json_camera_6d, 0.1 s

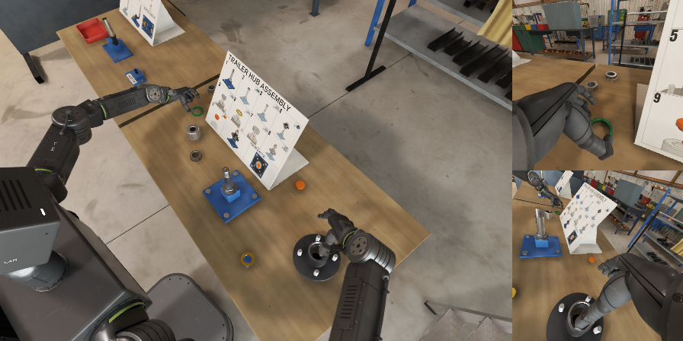R 171 164 784, -31 47 83, 12 -84 52, 81, tips 13 -10 103, 18 89 104, 3 90 105, -11 90 102, -24 88 86. L -247 -273 1240, 63 52 58, -21 83 -52, 40, tips 13 -3 97, 13 -76 98, 5 -37 63, -9 -34 56, -18 -33 50. Base. Camera 936, -3 -54 -84
{"right": {"position": [0.171, 0.164, 0.784], "rotation": [-0.944, -0.262, -0.201, 0.122, -0.842, 0.525], "gripper": 0.081, "thumb": [0.013, -0.010, 0.103], "index": [0.018, 0.089, 0.104], "middle": [0.003, 0.090, 0.105], "ring": [-0.011, 0.090, 0.102], "little": [-0.024, 0.088, 0.086]}, "left": {"position": [-0.247, -0.273, 1.240], "rotation": [0.750, -0.202, -0.630, -0.211, 0.829, -0.517], "gripper": 0.040, "thumb": [0.013, -0.003, 0.097], "index": [0.013, -0.076, 0.098], "middle": [0.005, -0.037, 0.063], "ring": [-0.009, -0.034, 0.056], "little": [-0.018, -0.033, 0.050]}, "base": [0.000, 0.000, 0.000]}

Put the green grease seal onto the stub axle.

{"right": {"position": [0.171, 0.164, 0.783], "rotation": [-0.944, -0.262, -0.201, 0.122, -0.842, 0.525], "gripper": 0.081, "thumb": [0.013, -0.010, 0.103], "index": [0.018, 0.089, 0.104], "middle": [0.003, 0.090, 0.105], "ring": [-0.011, 0.090, 0.102], "little": [-0.024, 0.088, 0.086]}, "left": {"position": [-0.248, -0.260, 1.259], "rotation": [0.749, -0.200, -0.632, -0.215, 0.828, -0.517], "gripper": 0.040, "thumb": [0.013, -0.003, 0.097], "index": [0.013, -0.076, 0.098], "middle": [0.005, -0.037, 0.063], "ring": [-0.009, -0.034, 0.055], "little": [-0.018, -0.032, 0.050]}, "base": [0.000, 0.000, 0.000]}
